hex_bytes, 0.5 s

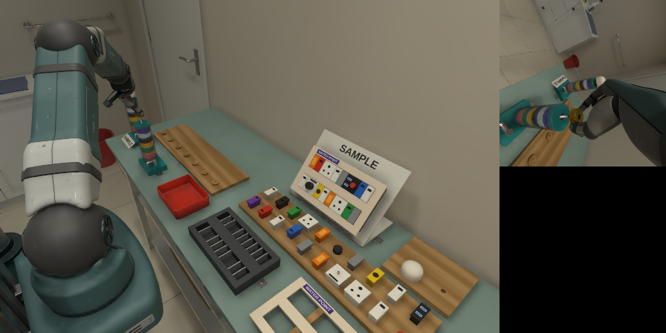R -421 473 1025, 32 90 29, -66 0 75, 15, tips 15 26 124, 15 68 125, 7 45 63. Base. Camera 718, -1 58 81, 100 1 0

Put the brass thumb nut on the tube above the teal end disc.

878801918800800800FF0800800800800800800800800800800800800
